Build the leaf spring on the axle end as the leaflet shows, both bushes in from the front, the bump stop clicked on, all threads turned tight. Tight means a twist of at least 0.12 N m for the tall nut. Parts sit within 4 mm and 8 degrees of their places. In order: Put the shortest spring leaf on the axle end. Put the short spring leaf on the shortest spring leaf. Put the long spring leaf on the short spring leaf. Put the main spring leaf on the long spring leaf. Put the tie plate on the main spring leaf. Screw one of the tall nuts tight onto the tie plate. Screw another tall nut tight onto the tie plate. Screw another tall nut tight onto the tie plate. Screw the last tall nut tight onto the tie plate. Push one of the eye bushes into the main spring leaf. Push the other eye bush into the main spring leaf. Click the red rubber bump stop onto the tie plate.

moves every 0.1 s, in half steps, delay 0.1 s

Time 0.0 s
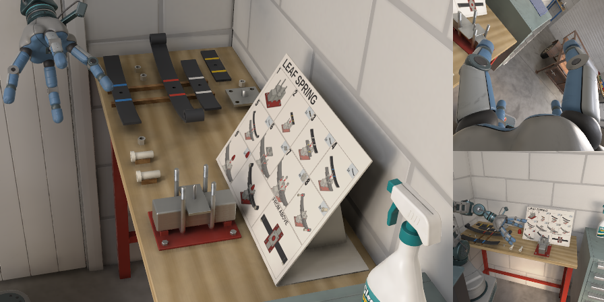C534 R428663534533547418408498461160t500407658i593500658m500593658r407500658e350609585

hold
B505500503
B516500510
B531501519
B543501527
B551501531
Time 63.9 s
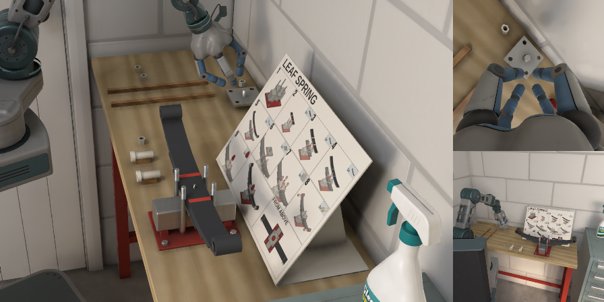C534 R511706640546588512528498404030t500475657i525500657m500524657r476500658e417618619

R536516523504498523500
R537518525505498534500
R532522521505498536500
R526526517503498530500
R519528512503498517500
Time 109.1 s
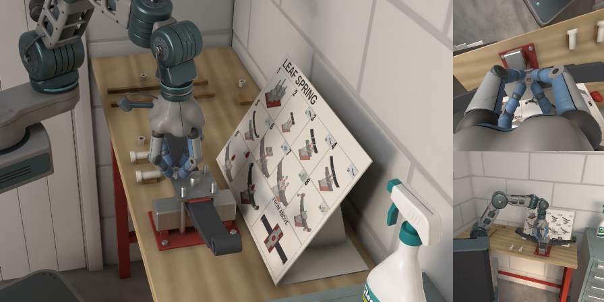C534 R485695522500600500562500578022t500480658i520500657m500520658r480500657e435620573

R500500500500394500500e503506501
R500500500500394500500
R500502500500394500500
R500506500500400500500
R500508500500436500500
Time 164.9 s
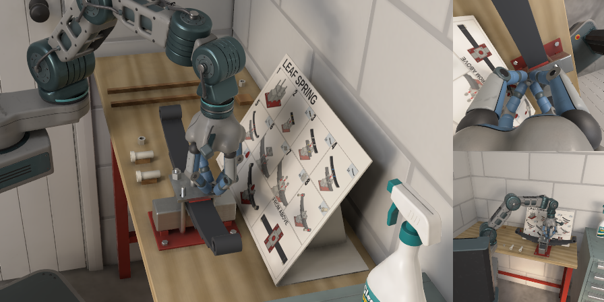C534 R504698512500600500441500580013t500484657i516500657m500517657r484500658e450624559

R500500500500584500500i480500488
R500498500500604500500
R500498500500606500500t500515492
R500498500500606500500e503510501
R500500500500608500500
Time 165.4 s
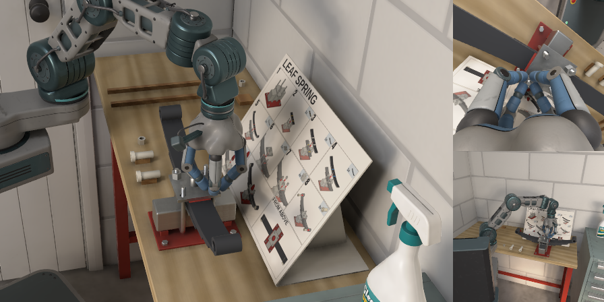C534 R504698512500600500506500600012t500485657i516500657m500516657r485500657e450625559

R500500500500608500500
R500498500500608500500
R501498502501608502500
R501500502501606502500
R501500502500606500500
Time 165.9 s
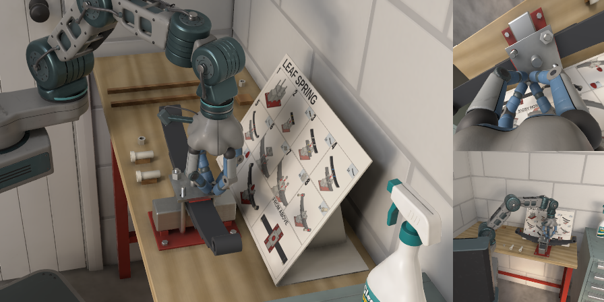C534 R504698512500600500581500558012t500485657i516500657m500516657r485500657e450626559

R501498502500608500500e499508503
R500498500500608500500
R500500500500606500500
R500500500500608500500
R502500499500608500500
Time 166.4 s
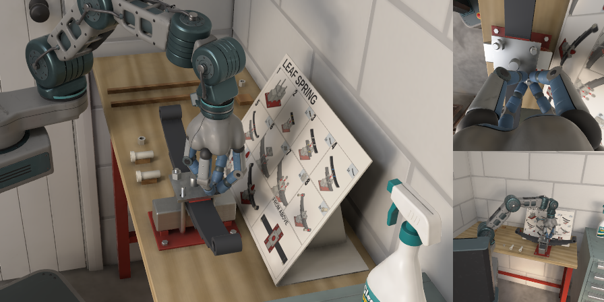C534 R504698513500600500590500456012t500485657i516500657m500516657r485500657e450627560

R502500499500608500500
R502498499500608500500
R499500498500608500500
R499500498499606498500e500506500
R499498498499606498500
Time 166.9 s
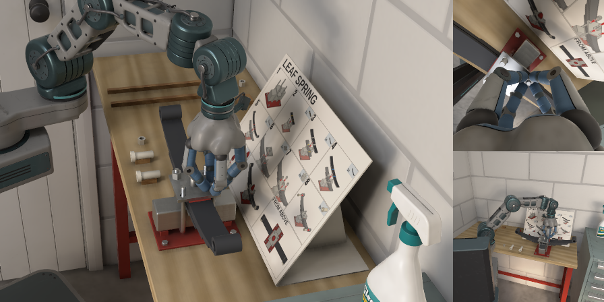C534 R504698513500600500513500401012t500485657i516500657m500516657r485500657e450627560

R500498500500608500500
R499500498500608500500
R499500498500608500500
R499500498500608500500
R499500498500608500500
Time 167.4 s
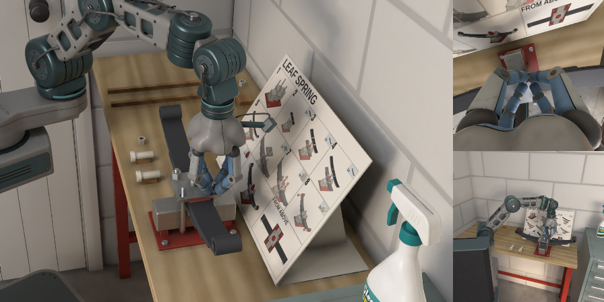C534 R504698513500600500425500434012t500485657i516500657m500516657r485500657e450628560

R499500498500608500500e498506501
R500500500500600500500
R500498500500564500500
hold
R500500500498504501500
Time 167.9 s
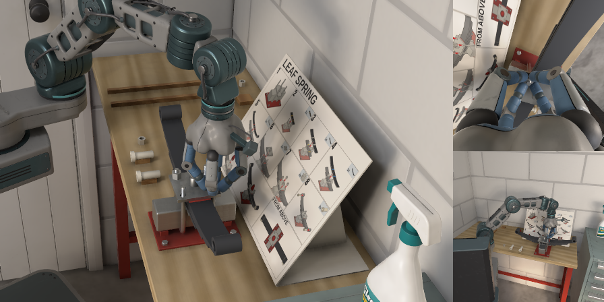C534 R504698512500600500401500514012t500485657i516500657m500516657r485500657e450629560

hold
hold
hold
R499494498t500507496i489500494m500488494r512500494
R498490501499492498500t500499500i499500500m500501500r501500500
R498488501499456498500t500498500i502500500m500502500r498500500
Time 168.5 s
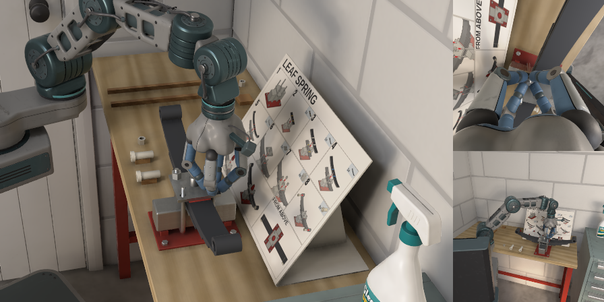C534 R504698512499600500401499515012t500485657i516500657m500516657r484500658e451629560

R500486500500418500500t500497500i504500500m500504500r497500500
R500492500501398502500r498500499e502500499
R500500500500392500500t500498500i501500500m500502500r497500500e500502500
R498500501500392500500t500498500i501500500r498500500
R498500501500392500500
